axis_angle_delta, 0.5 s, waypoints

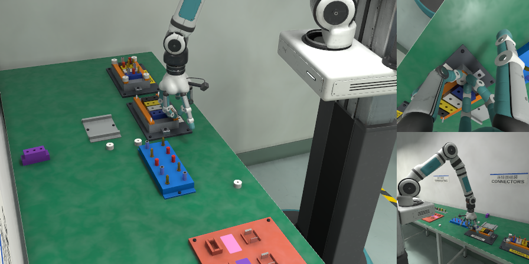R 479 -149 64, 0 0 -100, 100 1 0, 14, tips 0 -14 145, 95 -31 143, 12 6 144, 0 17 145, -100 -32 140. Base. Camera 797 1233 884, -23 -81 -53, -97 26 3

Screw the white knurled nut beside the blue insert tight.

position: 0.1 -0.3 0.5; rotation: 0.01 -0.01 1.00 18.8; gripper: 1.9; thumb: 0.0 -0.4 -0.1; index: 0.1 0.0 -0.1; middle: 0.2 0.4 0.0; ring: -0.3 0.3 0.0; little: 0.0 0.0 0.0
